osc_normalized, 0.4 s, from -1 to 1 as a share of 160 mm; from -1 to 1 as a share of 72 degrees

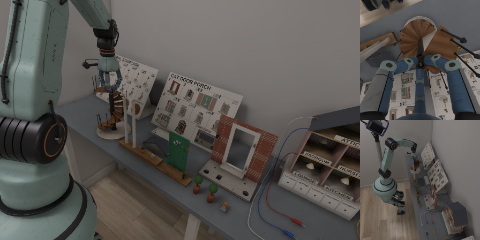R 380 243 1035, 0 1 -100, 75 66 0, 15, tips 0 -13 146, 15 8 146, -14 8 146. Base. Camera -146 -475 1418, 72 45 -52, 58 -81 10

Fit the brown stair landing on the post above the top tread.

[0.003, -0.006, -0.041, 0.009, -0.005, -0.004, 0.99, 0.000, 0.000, 0.000, 0.000, 0.000, 0.000, 0.000, 0.000, 0.000, 0.000, 0.000, 0.000]
